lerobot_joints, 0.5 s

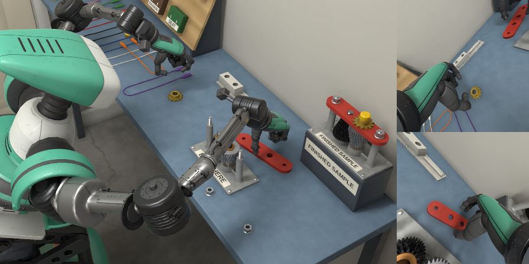R joints -32 136 71 89 100 -58 18, 691 -146 39, -1 0 -100, 89 45 -1, 58, tips 15 10 124, 24 83 126, 6 83 126, -10 40 66, -21 39 60. L joints 142 63 -80 127 84 -89 62, 526 162 91, 4 -1 -100, -100 6 -4, 24, tips 16 -20 107, 17 -74 108, 6 -44 75, -10 -41 66, -21 -39 60. Torso joints 28. Base. Camera 206 -1052 1001, 23 70 -67, 95 -31 1
{"right_j1.pos": -32.3, "right_j2.pos": 135.8, "right_j3.pos": 71.4, "right_j4.pos": 89.1, "right_j5.pos": 100.5, "right_j6.pos": -57.9, "right_j7.pos": 17.7, "right_grip.pos": 60, "right_thumb_x.pos": 14.9, "right_thumb_y.pos": 10.4, "right_thumb_z.pos": 124.5, "right_index_x.pos": 23.5, "right_index_y.pos": 82.9, "right_index_z.pos": 125.7, "right_middle_x.pos": 6.1, "right_middle_y.pos": 83.0, "right_middle_z.pos": 125.5, "right_ring_x.pos": -10.0, "right_ring_y.pos": 40.4, "right_ring_z.pos": 66.0, "right_little_x.pos": -21.5, "right_little_y.pos": 39.0, "right_little_z.pos": 59.8, "left_j1.pos": 142.4, "left_j2.pos": 62.7, "left_j3.pos": -80.3, "left_j4.pos": 127.3, "left_j5.pos": 83.5, "left_j6.pos": -88.8, "left_j7.pos": 61.6, "left_grip.pos": 25, "left_thumb_x.pos": 16.2, "left_thumb_y.pos": -19.8, "left_thumb_z.pos": 106.7, "left_index_x.pos": 16.5, "left_index_y.pos": -73.6, "left_index_z.pos": 107.7, "left_middle_x.pos": 6.3, "left_middle_y.pos": -43.7, "left_middle_z.pos": 74.8, "left_ring_x.pos": -9.6, "left_ring_y.pos": -40.6, "left_ring_z.pos": 66.0, "left_little_x.pos": -21.0, "left_little_y.pos": -39.2, "left_little_z.pos": 59.6, "t1.pos": 27.7, "forward.pos": 0.0, "left.pos": 0.0, "turn_left.pos": 0.0}

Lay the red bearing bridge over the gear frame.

{"right_j1.pos": -32.9, "right_j2.pos": 135.4, "right_j3.pos": 70.6, "right_j4.pos": 90.1, "right_j5.pos": 99.6, "right_j6.pos": -56.6, "right_j7.pos": 18.4, "right_grip.pos": 60, "right_thumb_x.pos": 15.0, "right_thumb_y.pos": 10.1, "right_thumb_z.pos": 124.5, "right_index_x.pos": 23.5, "right_index_y.pos": 82.7, "right_index_z.pos": 125.6, "right_middle_x.pos": 6.1, "right_middle_y.pos": 83.0, "right_middle_z.pos": 125.5, "right_ring_x.pos": -10.0, "right_ring_y.pos": 40.5, "right_ring_z.pos": 65.2, "right_little_x.pos": -21.1, "right_little_y.pos": 39.0, "right_little_z.pos": 59.5, "left_j1.pos": 142.1, "left_j2.pos": 62.8, "left_j3.pos": -80.6, "left_j4.pos": 127.6, "left_j5.pos": 82.8, "left_j6.pos": -88.9, "left_j7.pos": 61.9, "left_grip.pos": 25, "left_thumb_x.pos": 16.7, "left_thumb_y.pos": -19.3, "left_thumb_z.pos": 107.2, "left_index_x.pos": 16.3, "left_index_y.pos": -74.1, "left_index_z.pos": 107.5, "left_middle_x.pos": 6.4, "left_middle_y.pos": -43.7, "left_middle_z.pos": 74.4, "left_ring_x.pos": -9.6, "left_ring_y.pos": -40.6, "left_ring_z.pos": 66.0, "left_little_x.pos": -21.1, "left_little_y.pos": -39.2, "left_little_z.pos": 59.1, "t1.pos": 27.7, "forward.pos": 0.0, "left.pos": -0.1, "turn_left.pos": 0.0}
